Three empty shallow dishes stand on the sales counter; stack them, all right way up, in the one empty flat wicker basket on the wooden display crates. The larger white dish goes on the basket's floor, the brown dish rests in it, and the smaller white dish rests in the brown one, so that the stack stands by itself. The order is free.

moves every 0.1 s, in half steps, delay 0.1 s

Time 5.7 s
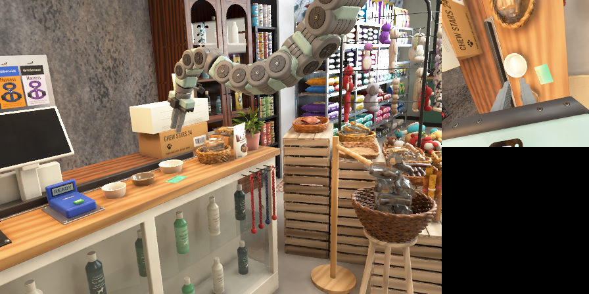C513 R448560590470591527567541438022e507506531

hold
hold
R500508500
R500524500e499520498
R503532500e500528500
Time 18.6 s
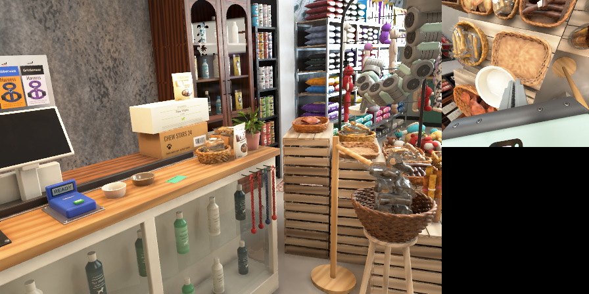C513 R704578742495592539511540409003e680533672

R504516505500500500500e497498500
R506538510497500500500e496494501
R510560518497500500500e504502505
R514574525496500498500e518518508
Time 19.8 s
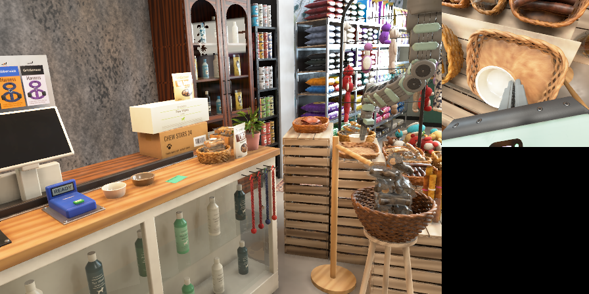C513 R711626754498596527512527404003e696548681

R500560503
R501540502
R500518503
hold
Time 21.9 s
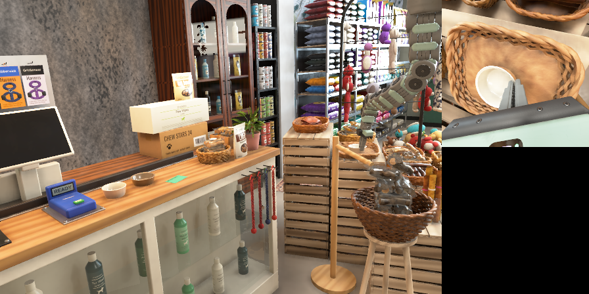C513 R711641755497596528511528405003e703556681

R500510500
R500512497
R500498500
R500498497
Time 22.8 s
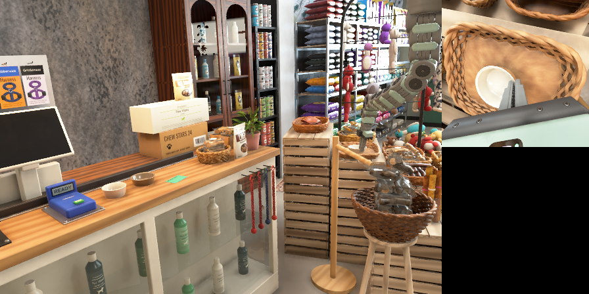C513 R711642755497596528511528405003e704556681

R499500498
hold
hold
R500498500500500500507
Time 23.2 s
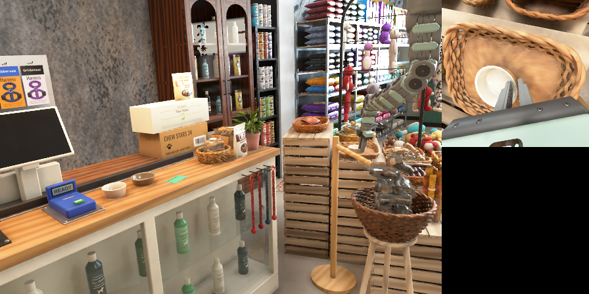C513 R711642754497596528511528405015e704556681

R500486497
R501468492
R499444487502500499500
R500426482502500499500
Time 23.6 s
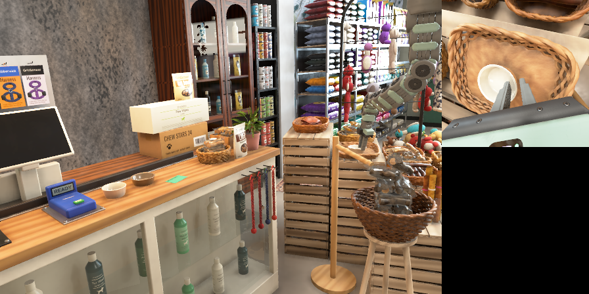C513 R711637753497596529511529405022e701555680

R491412481503500500500
R487406479506500500500
R486402481507500499500e449454481
R484400482506500500500
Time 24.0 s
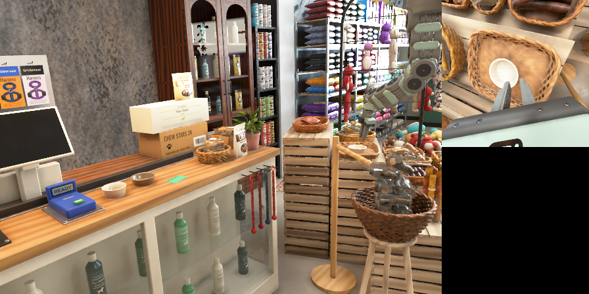C513 R709617748496594533512533406022e692549674

R484400482506500500500
R484402482508500501500
R483410483506500500500
R487416488506502500500e470458497
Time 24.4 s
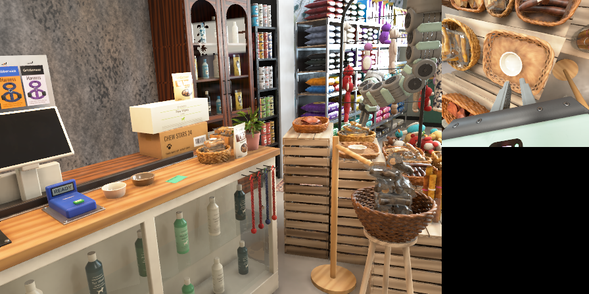C513 R706596744495592539511540409022e682540669

R488434492504500502500e473456500
R492456494503500500500e477460501
R496478498e486474502
R497492500
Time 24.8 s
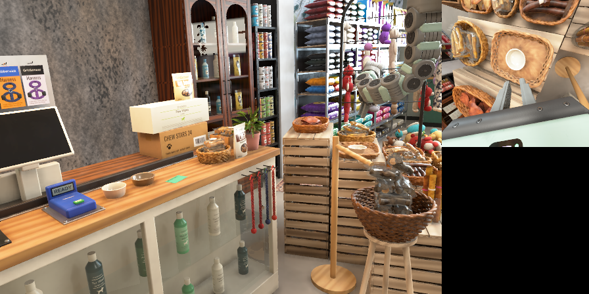C513 R704584742495590542511543410022e677531668

R502498499
hold
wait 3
R503500500
hold
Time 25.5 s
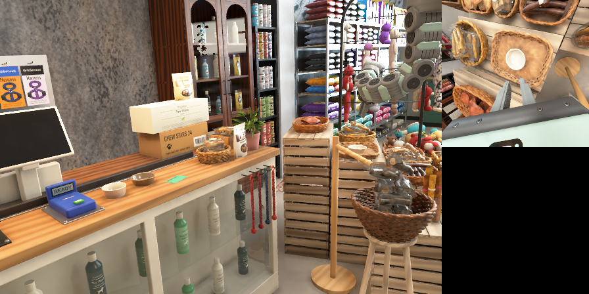C513 R704583742495591542511542410022e676530668

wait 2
B500501500
B500504502
B501510505
B501515507
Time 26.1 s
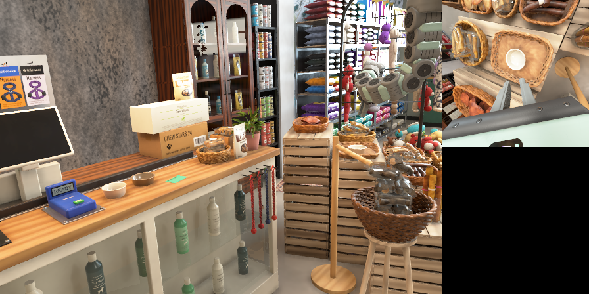C513 R703583741495591542511542410022e675530668

B500520510
B495522512
B489524514
B486528516
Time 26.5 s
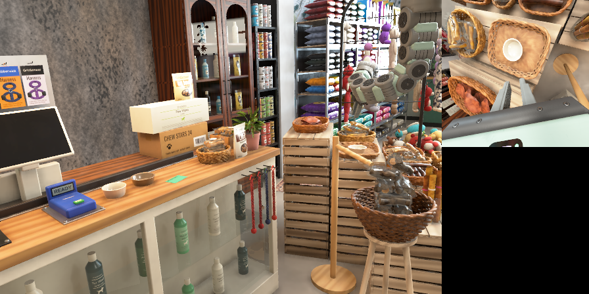C513 R691583738494591542513542410022e665530663

B484532519
B483536521
B483540523
B483543524
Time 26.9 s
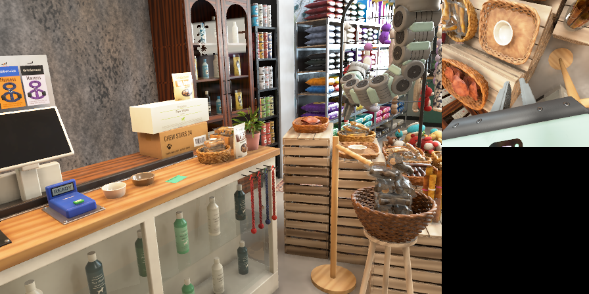C513 R672583724491591541519542411022e650530648

B482547526
B481551528
B481555529
B482558530
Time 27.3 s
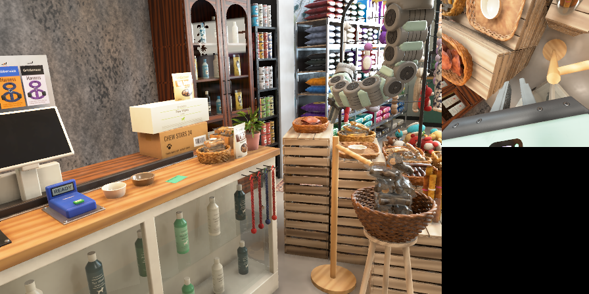C513 R643583704488591540526542413022e628530627

B482560531
B483563532
B484565533
B486567534
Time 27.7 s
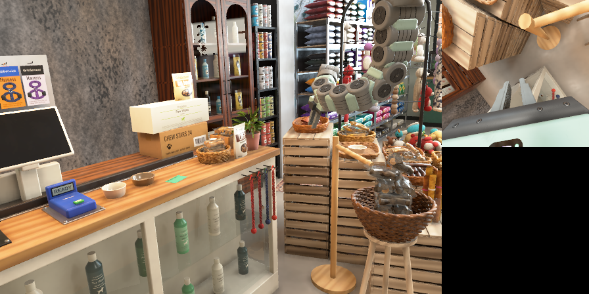C513 R610583678484591539534542416022e602530600

B487568534
B489569533
B491570533
B493570533
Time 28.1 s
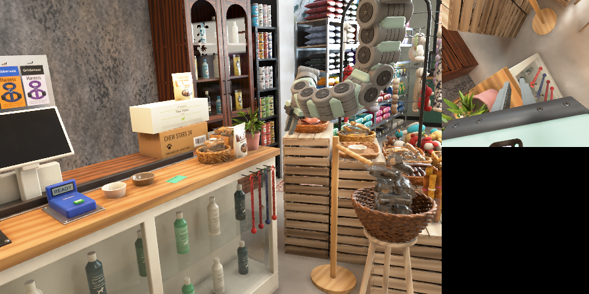C513 R573583648480591537543542420022e574530569

B495569533
B496568533
B498567532
B500565530
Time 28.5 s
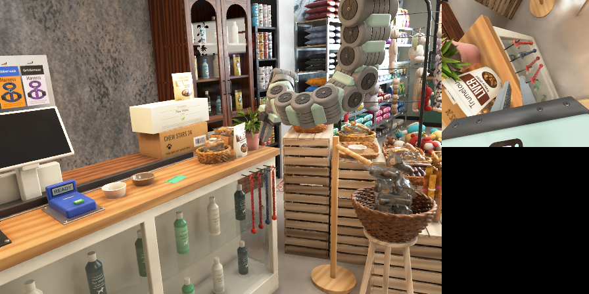C513 R538583616476591535551542425022e547530538

B502562529
B503559528
B503556526
B502553525
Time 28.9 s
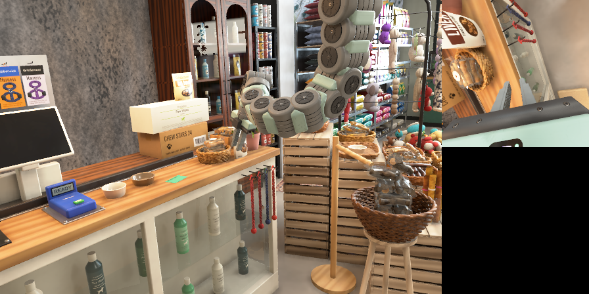C513 R507583587473591533558542430022e523530510

B502549523
B502545521
B502541519
B502536517
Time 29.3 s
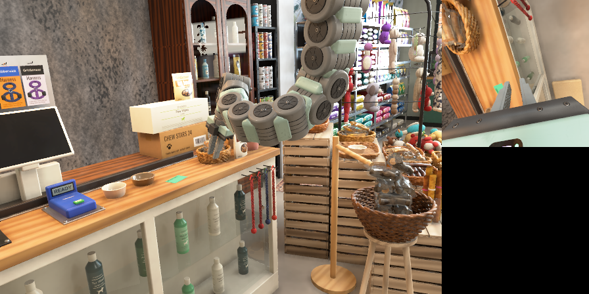C513 R484583562471591531563542434022e506530486

B502531515
B502526513
B502522510
B501517507
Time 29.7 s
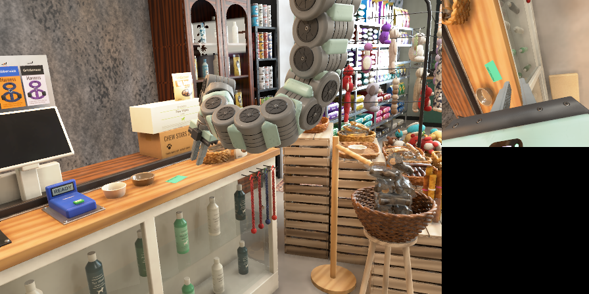C513 R470583544469591529566542438022e496530470

B500511505
B500505503
hold
hold
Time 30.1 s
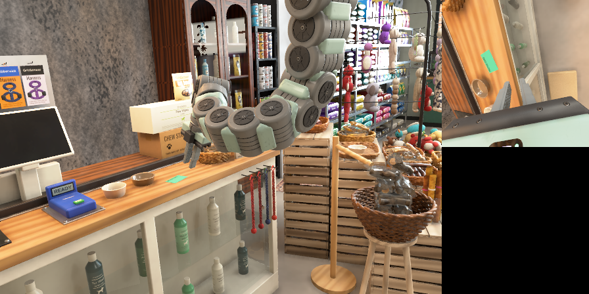C513 R465583538469591529567542439022e492530464

hold
hold
R484502509
R465504517
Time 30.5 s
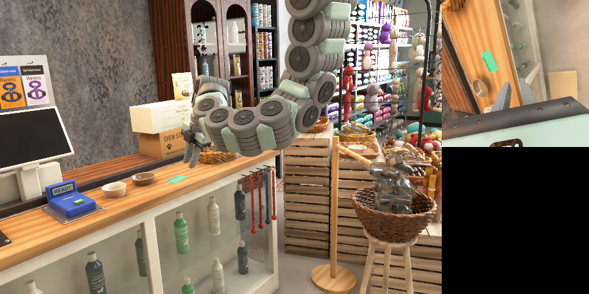C513 R465583538469591529567542439022e492530464

R440506528e486506536
R424508537499500498500e485510550
R413508544e479502561
R406510544
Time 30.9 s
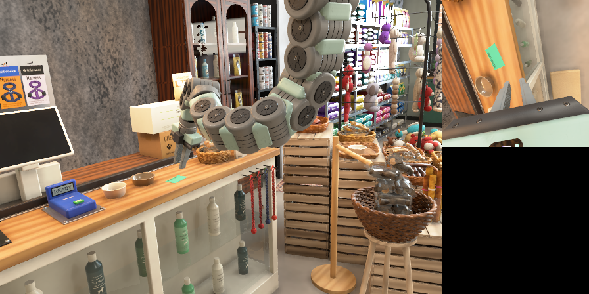C513 R454585544470591528567541438022e489531472

R405510543
R408510543500498503500
R422520538
R438532535500500503500
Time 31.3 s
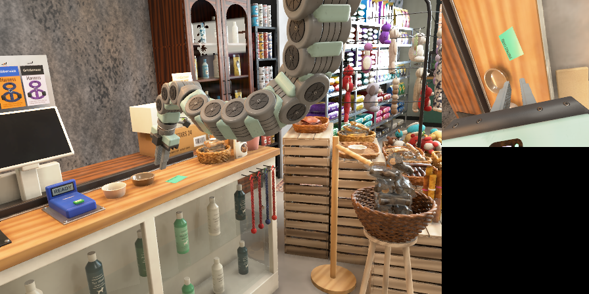C513 R433588553472592528568539438022e485529488

R462538523
R478534514
R493524504
R497508503
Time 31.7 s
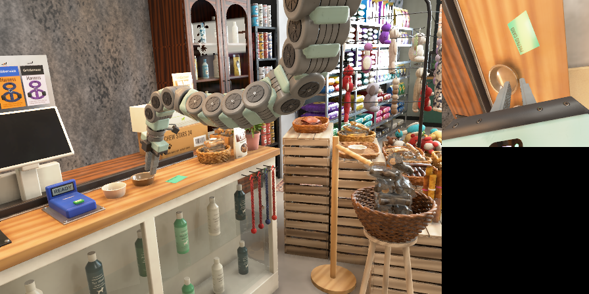C513 R424595559472592527568539438022e485529501

hold
hold
R497514503
R492526507498500501478
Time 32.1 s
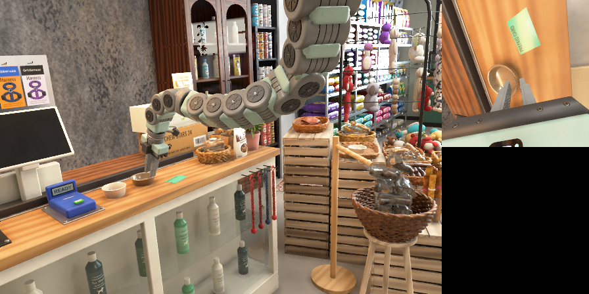C513 R424596559471592528567540438022e486529501

R494530508497498500500
R494526508
R495514507
R500508500
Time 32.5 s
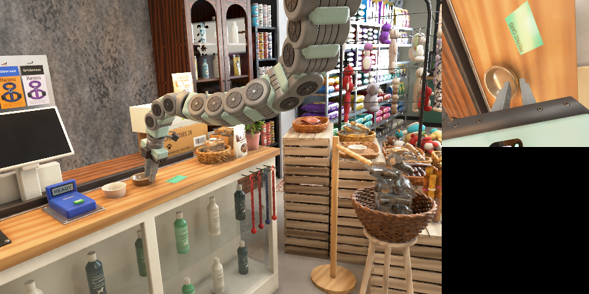C513 R422602561471592526568539438021e486530506

hold
hold
hold
hold
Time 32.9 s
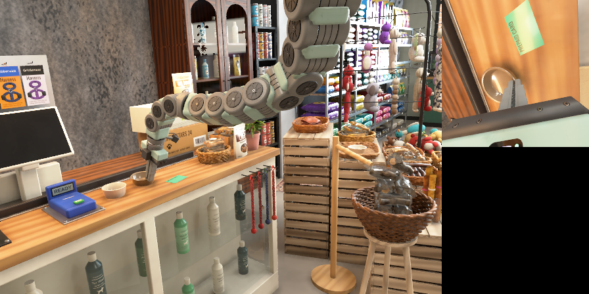C513 R422603561471592526568539438003e486530507

R503482497
R505462493
R509440489
R519422489
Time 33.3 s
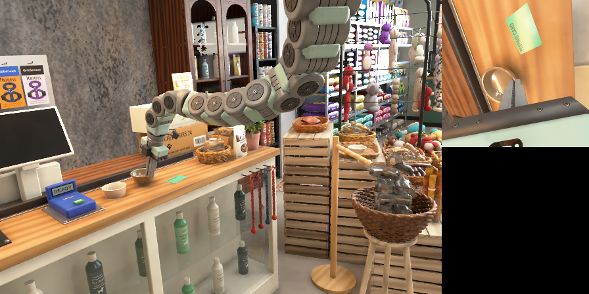C513 R423598559470592526568539438003e486529504

R538426477
R559444464
R580464457
R588480455
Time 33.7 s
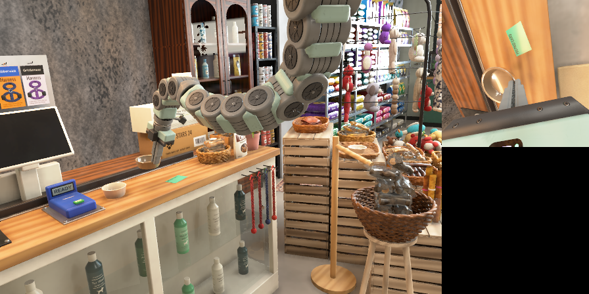C513 R433583554469591526567541438003e485527492

R594488453500502494500
R591488453
R585490455e511502445
R578490462e506484452
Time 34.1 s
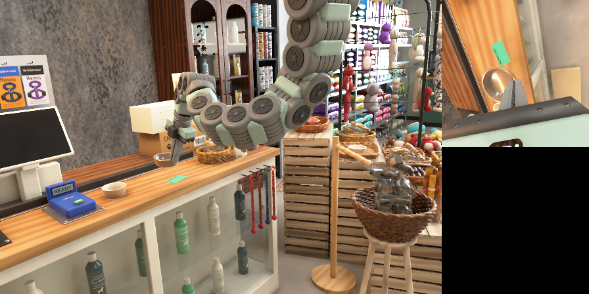C513 R453580544470591527567540438003e488529475

R560492472499500496500e504482465
R541496477e504492480
R522498489
hold
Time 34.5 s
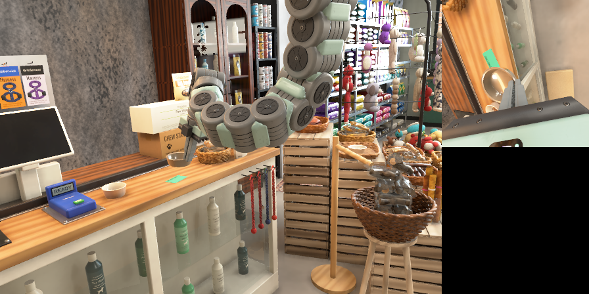C513 R465578538471592526568539438003e489526467

hold
hold
R501498502
B501498499
B503493496
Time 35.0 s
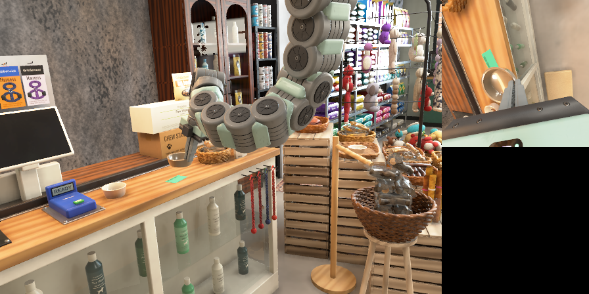C513 R465579538472592526568538438003e490526466

B505488494
B506483491
B504480488
B499477486
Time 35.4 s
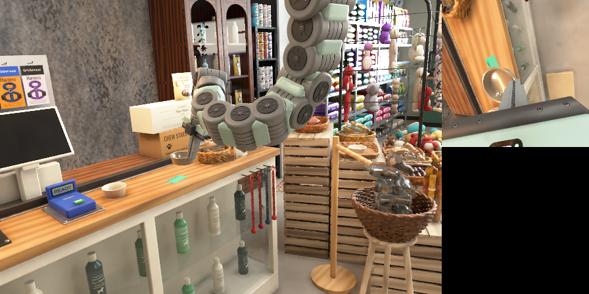C513 R468579545472592527567538436003e491526473

B495473484
B493469481
B493465479
B493461477
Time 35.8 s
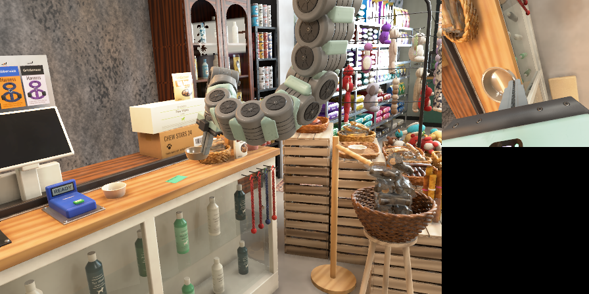C513 R481578560474592528564539433003e500526487

B494457475
B494453473
B495449471
B496446470
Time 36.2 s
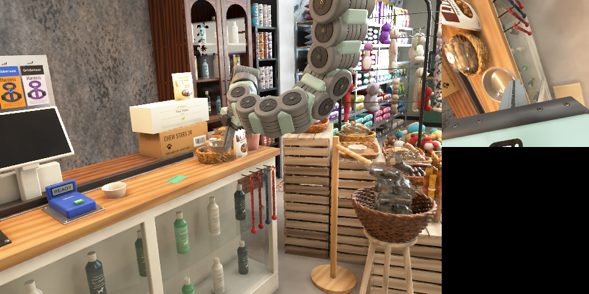C513 R504578583476592530558539428003e517526509

B497443469
B497440467
B499437466
B501435465
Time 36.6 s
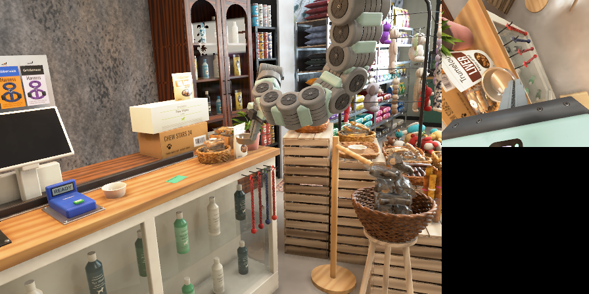C513 R534578611479592532551539423003e540526536

B503433465
B505432465
B507431464
B509431464
